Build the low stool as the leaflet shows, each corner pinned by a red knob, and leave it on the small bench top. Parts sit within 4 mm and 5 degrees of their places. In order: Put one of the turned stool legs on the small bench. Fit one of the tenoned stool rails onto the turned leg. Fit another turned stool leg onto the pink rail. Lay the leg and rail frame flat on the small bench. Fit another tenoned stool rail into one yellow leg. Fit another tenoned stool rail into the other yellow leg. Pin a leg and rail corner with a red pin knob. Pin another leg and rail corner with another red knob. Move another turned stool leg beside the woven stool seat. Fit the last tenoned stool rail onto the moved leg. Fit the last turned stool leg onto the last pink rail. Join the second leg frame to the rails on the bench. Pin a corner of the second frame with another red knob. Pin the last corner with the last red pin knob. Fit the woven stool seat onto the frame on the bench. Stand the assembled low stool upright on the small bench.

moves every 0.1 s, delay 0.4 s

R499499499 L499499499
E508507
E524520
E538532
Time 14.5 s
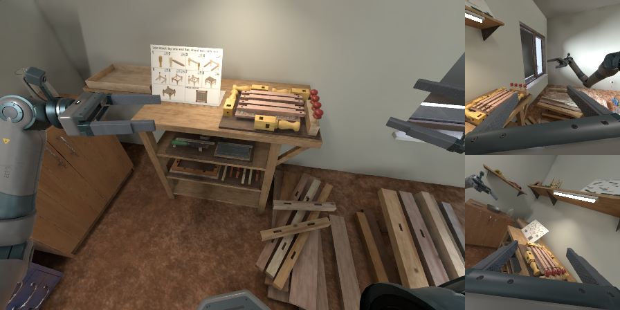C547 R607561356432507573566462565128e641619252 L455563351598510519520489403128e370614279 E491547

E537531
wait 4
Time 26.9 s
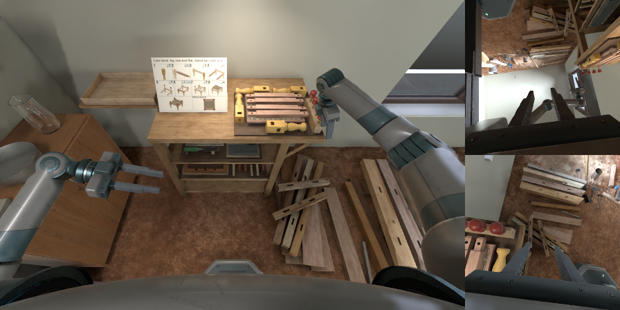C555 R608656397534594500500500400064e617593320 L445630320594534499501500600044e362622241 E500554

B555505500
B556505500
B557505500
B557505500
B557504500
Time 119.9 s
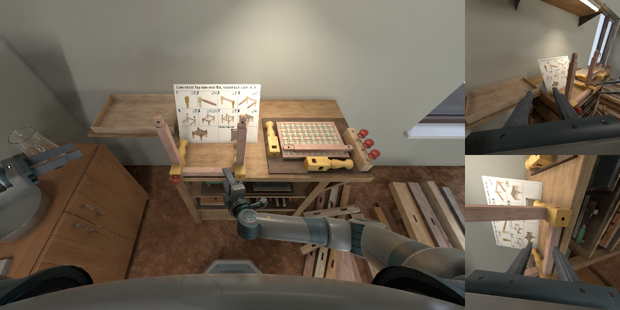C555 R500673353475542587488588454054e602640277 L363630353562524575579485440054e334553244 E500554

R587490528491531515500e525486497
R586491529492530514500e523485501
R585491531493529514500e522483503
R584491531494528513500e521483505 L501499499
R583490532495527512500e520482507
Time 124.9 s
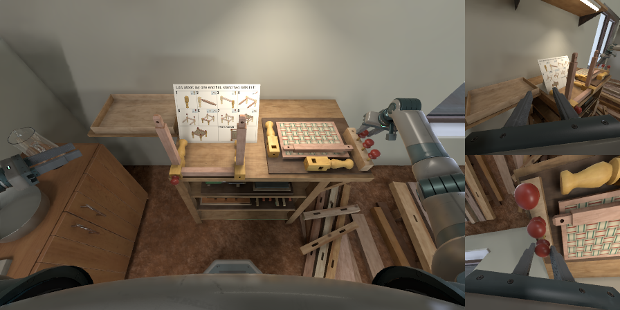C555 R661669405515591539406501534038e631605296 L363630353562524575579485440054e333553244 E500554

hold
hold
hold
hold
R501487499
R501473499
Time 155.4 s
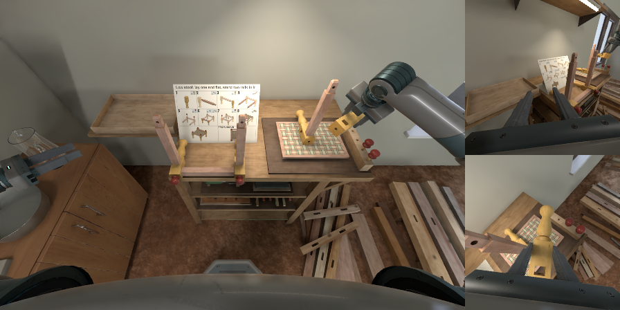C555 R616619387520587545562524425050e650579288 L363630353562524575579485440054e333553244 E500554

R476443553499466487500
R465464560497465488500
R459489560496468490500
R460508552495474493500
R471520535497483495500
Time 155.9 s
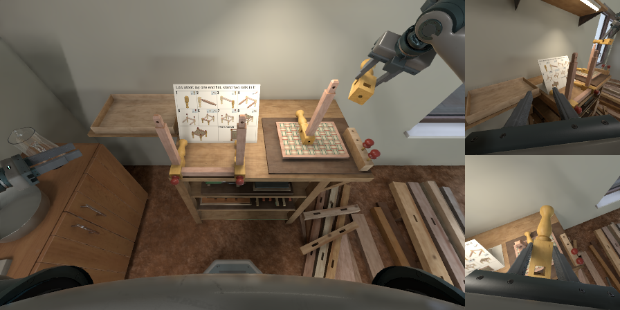C555 R614585400512583554591513461050e645565301 L363630353562524575579485440054e333553244 E500554

R483522519498491497500
R494516506
R499509500500499500500
hold
hold
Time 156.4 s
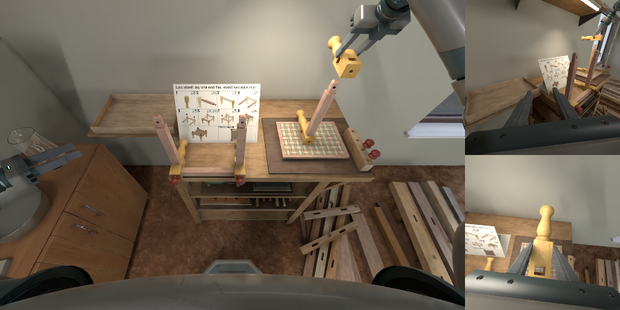C555 R599585422501587550600500499050e631562317 L363630353562524575579484440054e334552243 E500554

hold
hold
hold
R502498498501500500500
R502498497
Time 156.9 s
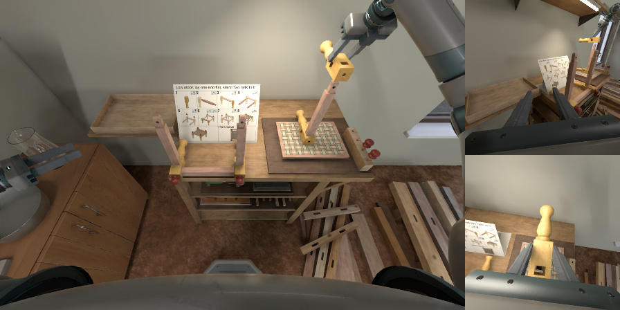C555 R598587423500587550600500500050e630563318 L363630353562524575579485440054e333553244 E500554

hold
R501499498
hold
hold
R501505498
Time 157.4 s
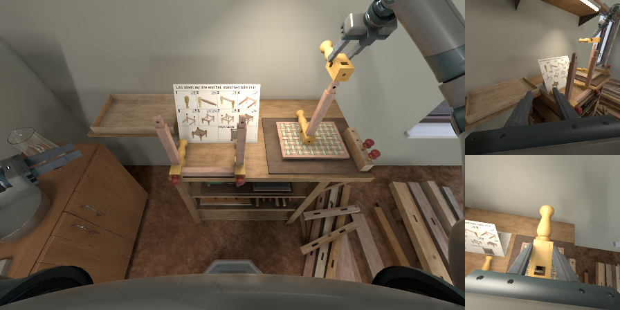C555 R598587422500586550600500500050e631563318 L363630353562524575579485440054e333553243 E500554

R501512498
R502519498
R502523499
R501525499
R501525499
R501523498
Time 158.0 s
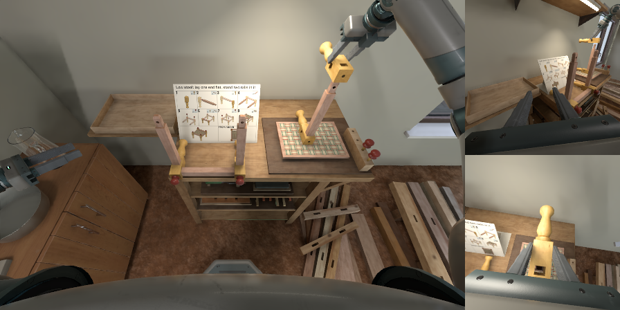C555 R598590422500586550600499500050e631565317 L363630353562524575579485440054e333553243 E500554

R501518498
R501512498
hold
hold
R500499498500500501500
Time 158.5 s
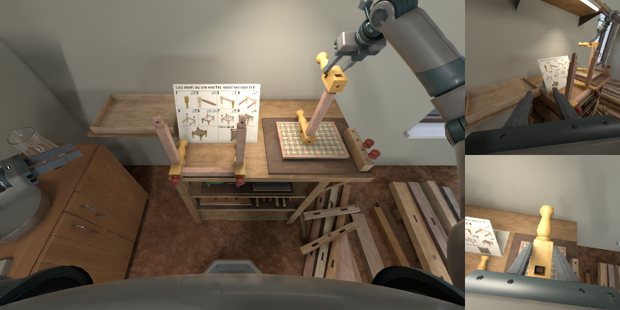C555 R598600422500587550600500500050e632570315 L363630353562524575579485440054e333553243 E500554

hold
hold
hold
R501499499500500500518
hold
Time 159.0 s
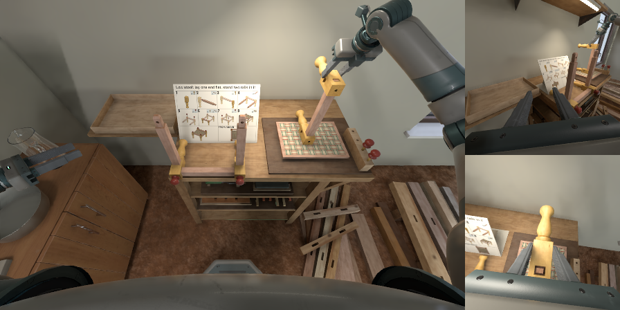C555 R598603422500587550600500500050e632571315 L363630353562524575579485440054e333553243 E500554

hold
hold
R501494495
R501484490
R502472479501501499500
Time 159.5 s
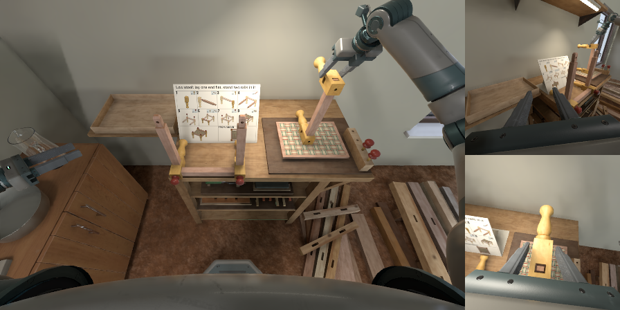C555 R598603423500587550600500500068e632571315 L363630353562524575579485440054e333553244 E500554

R502463467503503497500
R501464453506506493500
R498474441509510488500
R493494437513512487482
R487519443516510490500
R487541456518505494500
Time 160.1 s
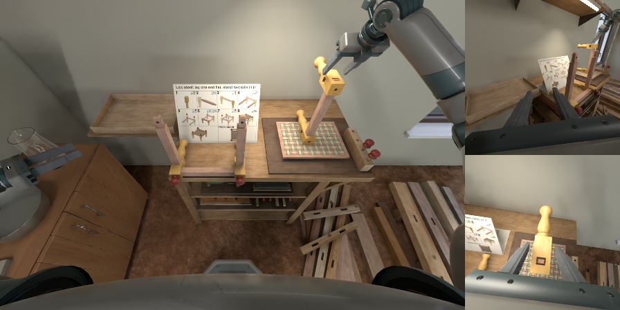C555 R598592413504585553600497497068e637568311 L363630353562524575579485440054e333553243 E500554

R494559470519499499500
R504568482520494502500
R513571490522491503500
R515570497521489504500
R511569504520487506500
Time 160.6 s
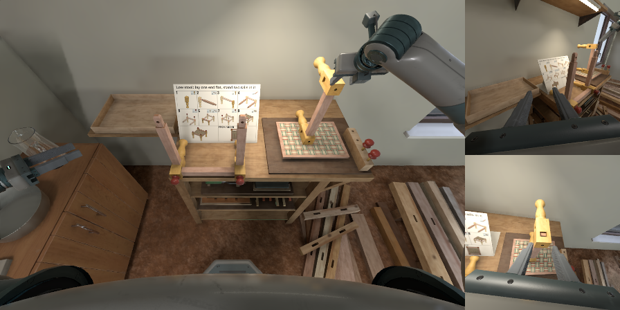C555 R594598394522571567598486484050e646576298 L363630353562524575579484440054e334553244 E500554

R506562511516488507500
R502551516510490506500
R500535518506494504500
R500520516
R500510511
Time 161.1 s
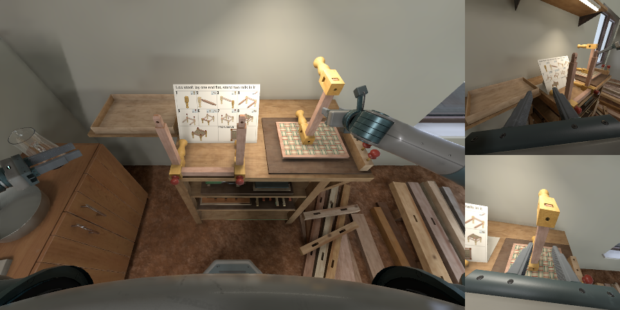C555 R598627393508549587600495493050e653588275 L363630353562524575579485440054e333553244 E500554

hold
hold
R501499500
hold
hold
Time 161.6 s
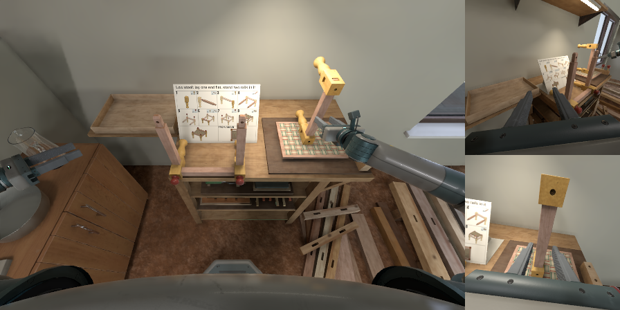C555 R598639399500542591600500500050e651593274 L363630353562524575579485440054e333553244 E500554

hold
hold
R500499500
hold
hold
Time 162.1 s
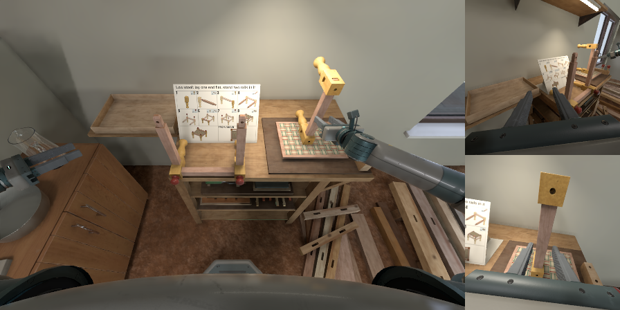C555 R598639400500542591600500500050e651594274 L363630353562524575579485440054e333553244 E500554

hold
R501502505499500501500
R502505512
R502508519
R501510522499499500500
R501511524
R500511524
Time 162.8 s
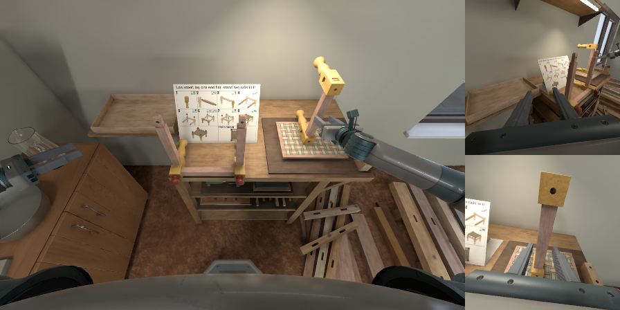C555 R598640402500543590600500500050e650594276 L363630353562524575579485440054e333553244 E500554

R501510520
R500507516
R501504509
hold
hold
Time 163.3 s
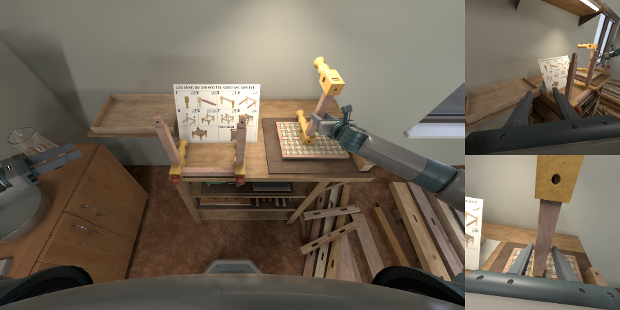C555 R598644412499544590600500501050e646597282 L363630353562524575579485440054e333553244 E500554

R501499499500500500460
R501499499500500500460
R501499499500500500460
hold
hold
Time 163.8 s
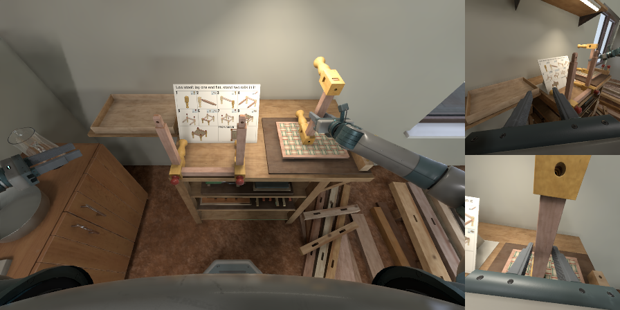C555 R598646414499544590600500501041e644598284 L363630353562524575579485440054e333553244 E500554

hold
R509499497502501506500
R518498495503501512500
R526498493504501518500
R530499492504501520500
R531501492504501521500
R532503492504501522500
R531506492503501522500
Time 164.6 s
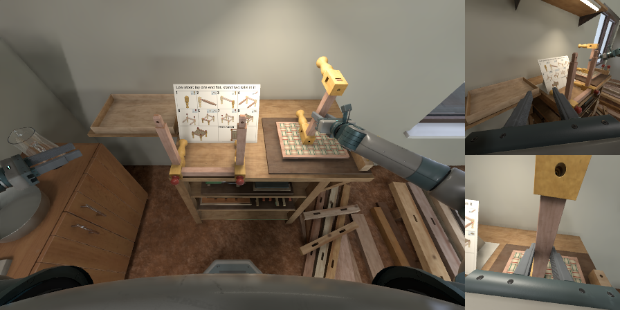C555 R601645414496541591600509501036e647598279 L363630353562524575579484440054e334553244 E500554

R530508493502501522500
R528508495500501521500
R524504497500501519500
R516493499500501514500
R507480499501501510500
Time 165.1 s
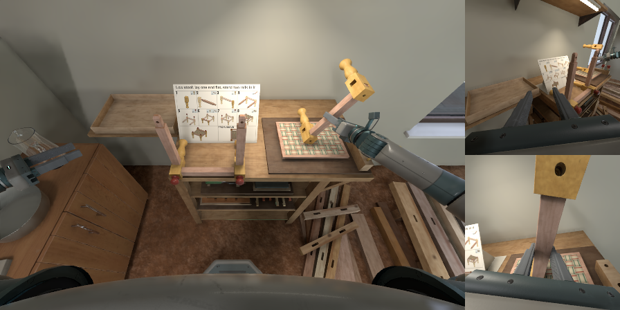C555 R614646411484532593591541501036e649601269 L363630353562524575579485440054e333553244 E500554

R496465500502500509500
R485458498502500511500
R475449497502500515500
R466443496502500518500
R459442492502499519500
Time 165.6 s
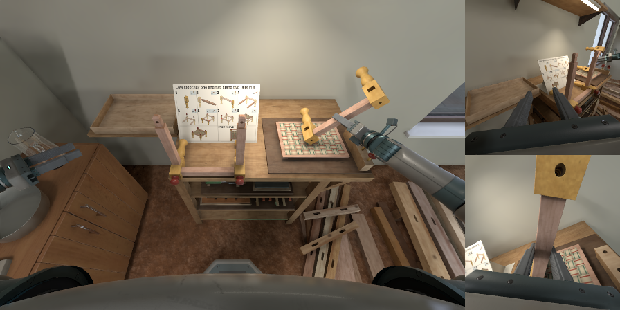C555 R621645410478529593579561499035e650598267 L363630353562524575579485440054e333553243 E500554

R453446488502498518500
R449450483501498518500e497510494
R446454480501498518500e493517495
R445456479501498518500
R445457478502498517500
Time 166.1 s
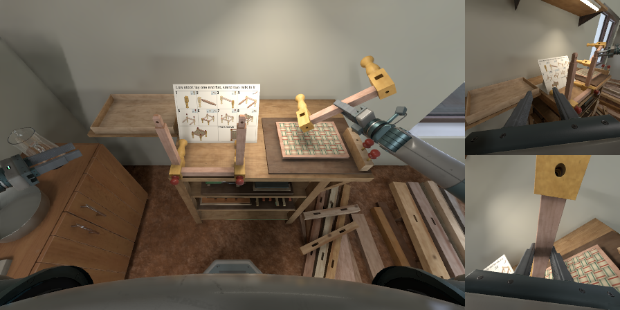C555 R609625409472523593563578499035e654593266 L363630353562524575579485440054e333553244 E500554

R445457478501498517500
R444458478501498517500
R443460478501498516500
R441465478502498515500
R438470478502498513500
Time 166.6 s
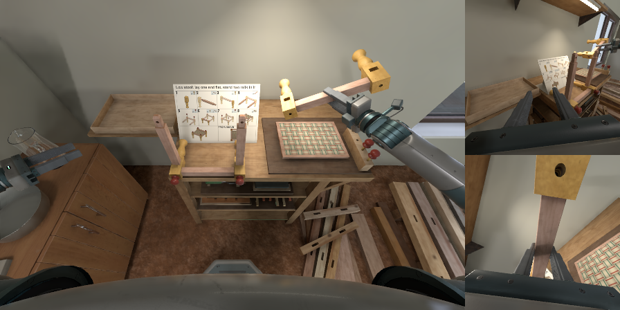C555 R586607402466516593541591499035e650601265 L363630353562524575579485440054e333553244 E500554

R437475479502498512500
R435480479501498510500
R434485480501498509500e447543520
R434491480502498507500e441543518
R434496480502498505500e437542515
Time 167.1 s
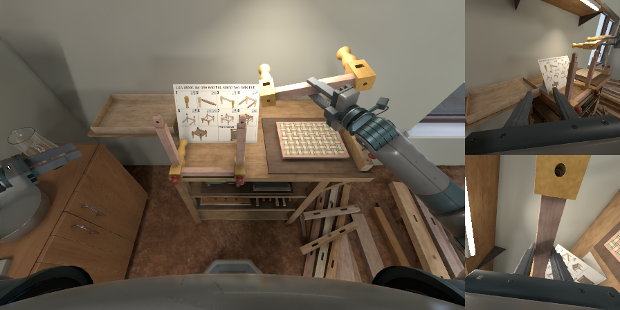C555 R562593393463509592520598499035e638615270 L363630353562524575579485440054e333553244 E500554

R433499480502498504500e435538513
R433500480502498504500e433535511
R434501479502498504500
R435504477502498504500
R437506474502498504500
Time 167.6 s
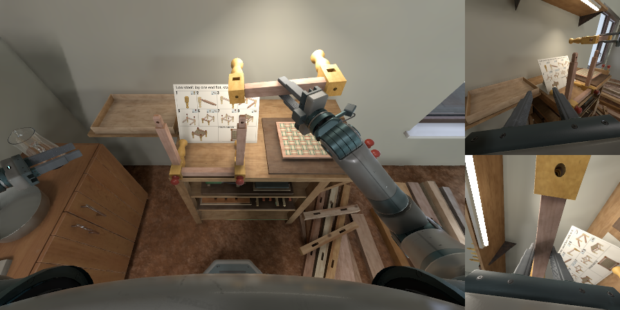C555 R531590385461504592510600499035e614633278 L363630353562524575579484440054e334553244 E500554

R438508471502498504500
R438509471501498504500
R437508473
R436505476501498503500
R437503480501498503500
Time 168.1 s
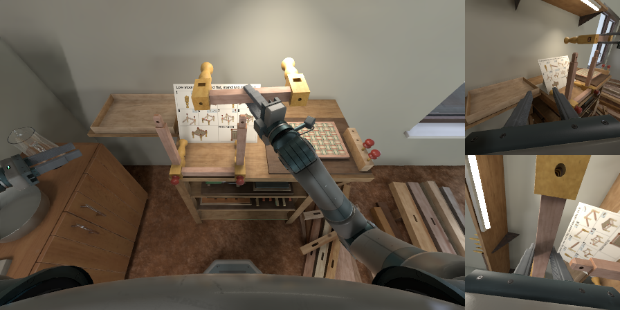C555 R504593376460501592505600500035e586646277 L363630353562524575579484440054e334552244 E500554

R445503488
R456505495501499502500
R473509502
R486510505
R496506504
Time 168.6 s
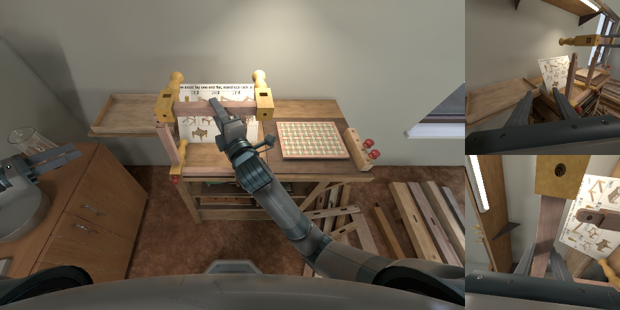C555 R480596368459500591501600500035e559652270 L363630353562524575579485440054e334552244 E500554

hold
R501499499
hold
hold
hold
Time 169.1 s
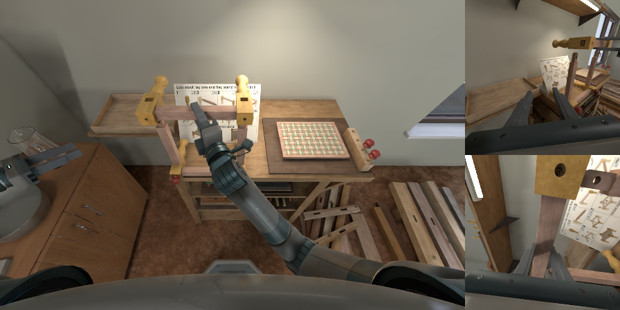C555 R470600369458500591500600500035e554652269 L364630353562524575579485440054e334552244 E500554

R502497499
R502496499
R502495498502501500500
R502496498
hold
hold
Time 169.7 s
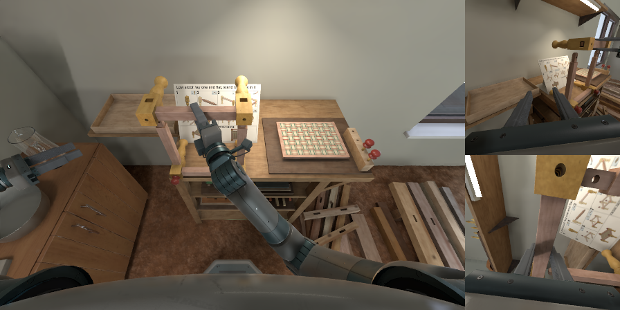C555 R470600369458500591500600500035e554652269 L364630353562524575579485440054e334552244 E500554

hold
R502501499503501501500
R502506499504501501500
R502513498504501500500
R502517498
R502518498
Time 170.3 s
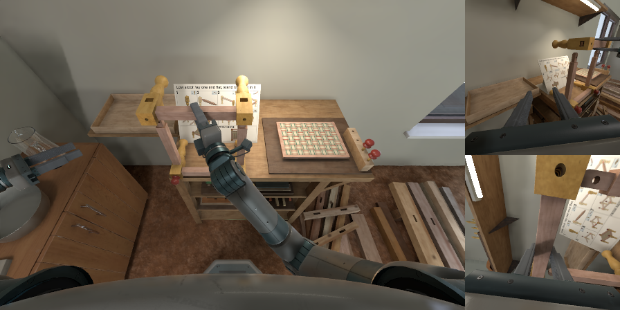C555 R470600369459500591500600500035e553652268 L364630353562524575579484440054e334552244 E500554

R502519498
R501520498
R501519498
R501517498
R501514498
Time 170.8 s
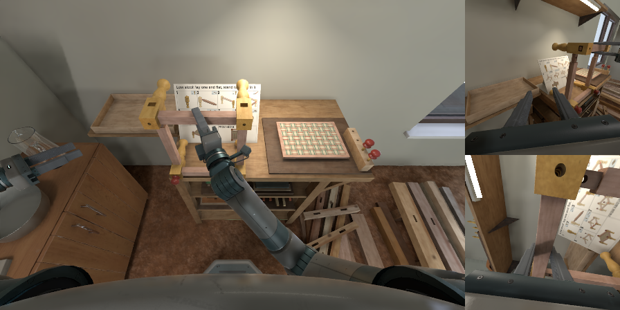C555 R471607369460497592500600503035e555654262 L364630353562524575579485440054e334552244 E500554

R501508499
hold
hold
hold
R501498498500500500518
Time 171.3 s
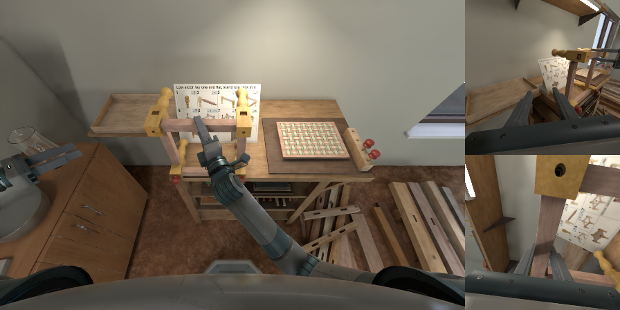C555 R471615369460497592500600503035e555655257 L364630353562524575579485440054e334552244 E500554

hold
hold
R502501499
R503501498
R507500488
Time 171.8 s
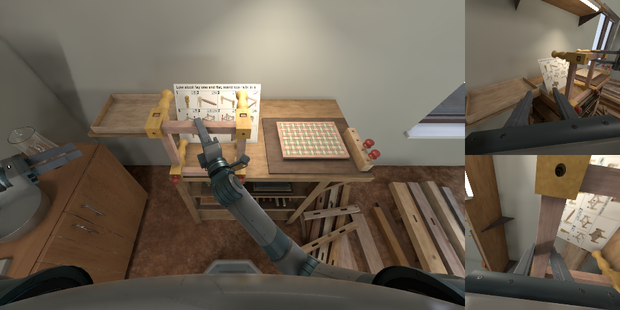C555 R471615369460497592500600503053e555655257 L364630353562524575579485440054e334553244 E500554

R513501476500500501500
R525505463500500503500
R539510456499499506500
R553518459498497510500
R564525466497496514500
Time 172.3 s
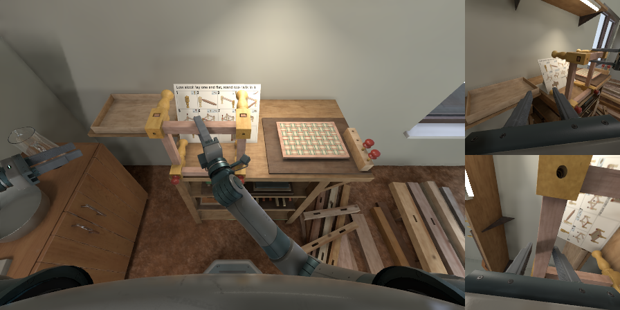C555 R472616367460498592500600503053e557655254 L364630353562524575579484440054e334553244 E500554

R571529474496496516500
R575531479494496518500
R577530485492498518500
R578528490491499519500
R580524498490502519500
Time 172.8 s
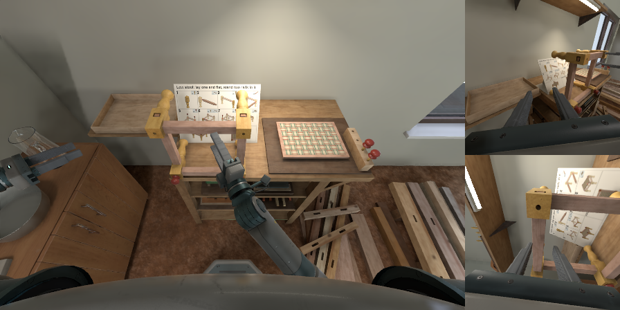C555 R490623352458495590488599499053e578655232 L364630354562524575579485440054e334553244 E500554

R582522505489504520500
R584519513487507520500
R584516520486510520500
R584511525486512520500
R584509527485514520500
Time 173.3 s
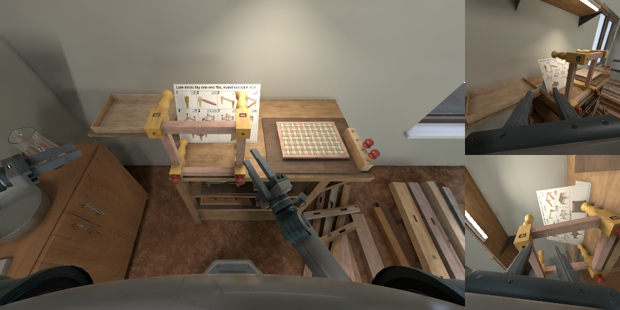C555 R522635348457495590462591487053e598647215 L363630354562524575579485440054e334553245 E500554

R585507527485516520500
R586505525485517520500
R586505523484519520500
R587506520484519520500
R587507517483520520500
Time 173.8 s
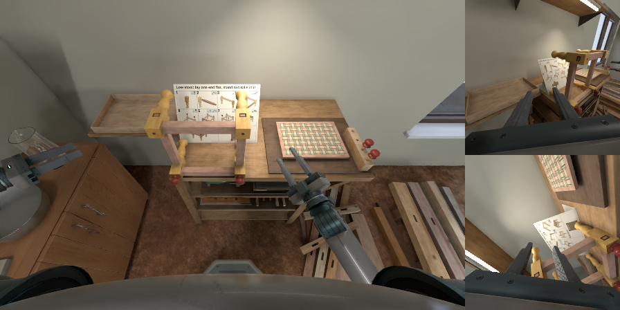C555 R557641357471503596435572477053e609642214 L363630354562524575579485440054e334553245 E500554

R588508515483520520500
R588509514482521520500
R587512513482522519500
R587513513481523519500
R586514514480524519500
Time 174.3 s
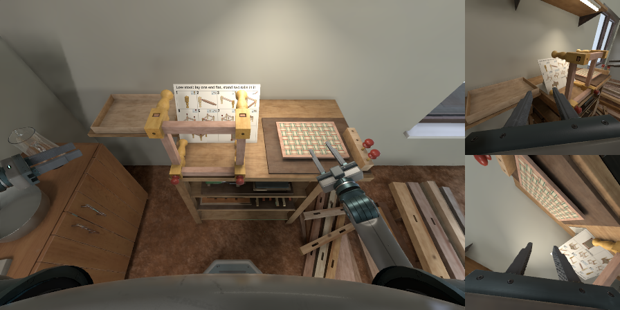C555 R593644366493520598412545484053e619637219 L363630354562524575579485440054e334553244 E500554

R585514515479525519500
R583515517479526518500
R576516518480524516500
R565516518483521514500
R545515516488515510500
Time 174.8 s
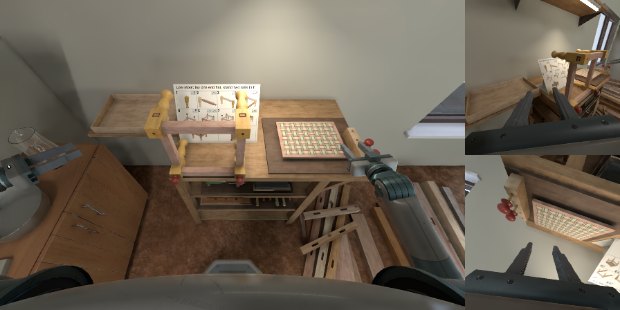C555 R629649373513547587401516506053e629632232 L363630354562524575579485440054e333553244 E500554

R526514513
R512509507
hold
R502500500
hold
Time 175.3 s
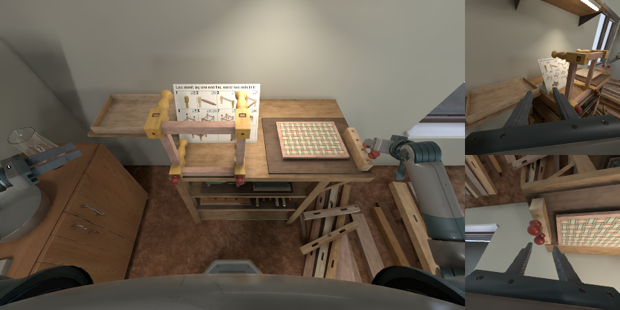C555 R656656380524570568406500533053e633627252 L363630353562524575579485440054e333553244 E500554

hold
hold
hold
hold
R500500499
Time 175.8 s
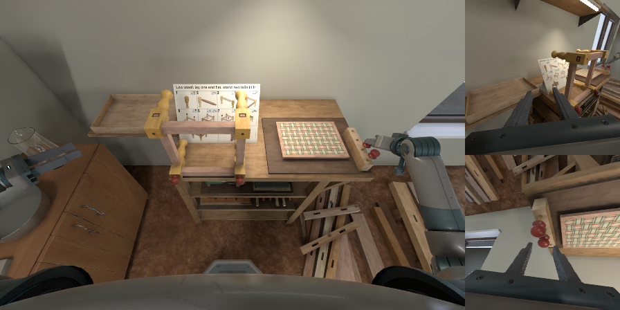C555 R658658382525571566406500535053e633627254 L363630353562524575579485440054e333553244 E500554

R500501499
hold
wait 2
R502506505
R504513511
R507519517
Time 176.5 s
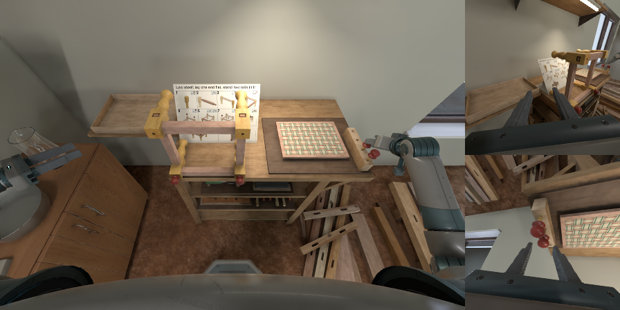C555 R658659382525571566406500535053e633627254 L363630353562524575579485440054e333553244 E500554

R508521519
R507520517
R506515514
R504509508
R502504503
hold
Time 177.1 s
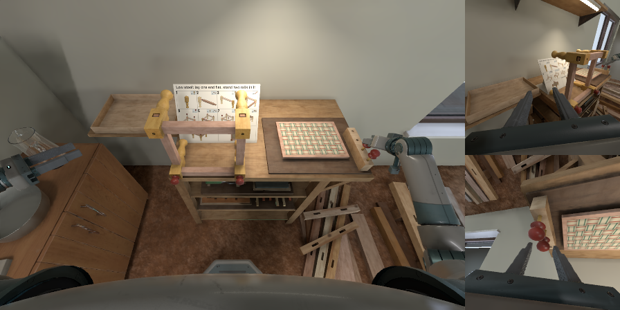C555 R660665388524571566406500535053e630628260 L363630353562524575579485440054e333553244 E500554

R500500500500500500460
R501499499500500500460
R501499499500500500461
hold
hold
